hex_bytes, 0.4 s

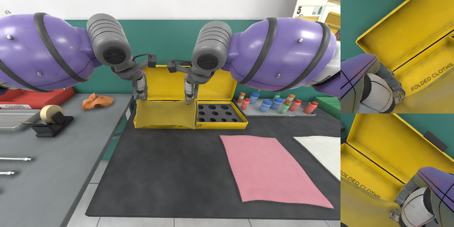R 70 232 373, 0 100 1, 0 -1 100, 0, tips 18 44 121, 19 61 126, 5 59 125, -12 54 122. L -104 220 375, 0 100 2, -1 2 -100, 0, tips 19 -51 120, 22 -58 126, 5 -52 124, -12 -49 122. Base. Head 0 38. Camera 410, 0 62 79, 100 0 0

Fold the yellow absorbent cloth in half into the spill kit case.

84BA267FF7F17FD81BFFF8008008008008008008008008008008008007B15D4803800800800FFF800800800800800800800800800800800800800800800800800
